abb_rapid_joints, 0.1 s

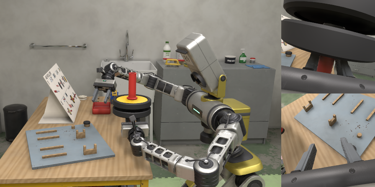R joints 101 63 -80 84 -58 70 -37, 537 -261 160, 39 65 -66, 86 -52 -1, 56. L joints 68 46 -73 104 4 40 -103, 423 1 152, -7 -96 26, -100 7 0, 33. Torso joints 230. Base. Camera 711 1316 618, -23 -94 -26, -97 23 2
T_ROB_R: MoveAbsJ [100.8,63.1,-79.7,84.2,-57.9,70.4,-36.6], vmax, fine, tool0;
T_ROB_R: g_MoveTo 56.2;
T_ROB_L: MoveAbsJ [67.6,46.4,-73.3,103.9,4.3,40.3,-102.5], vmax, fine, tool0;
T_ROB_L: g_MoveTo 32.6;
Set_torso [230.3];
Set_base [0.0,0.0,0.0];

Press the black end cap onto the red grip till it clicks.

T_ROB_R: MoveAbsJ [101.4,64.7,-84.7,81.5,-59.6,67.2,-36.9], vmax, fine, tool0;
T_ROB_L: MoveAbsJ [67.9,46.4,-73.1,104.1,4.5,40.0,-102.3], vmax, fine, tool0;
T_ROB_L: g_MoveTo 1.3;
Set_torso [227.8];
